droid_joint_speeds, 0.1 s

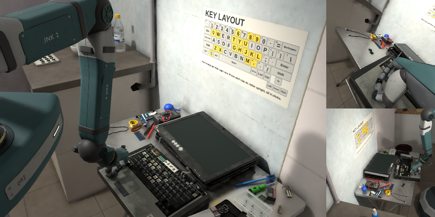R joints -67 77 120 -55 13, 191 371 23, -11 8 -99, 54 84 1, 6, tips 18 30 106, 18 60 108, 6 43 72. Torso joints 753. Base. Camera 387 -313 695, -4 86 -51, 100 5 0

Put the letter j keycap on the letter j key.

[0.01, -0.10, 0.11, -0.01, 0.00, 0.95, 0.000, 0.000, 0.000, 0.002, -0.013, -0.005, 0.000, 0.000, -0.013, 0.001, 0.000, 0.000, 0.00]
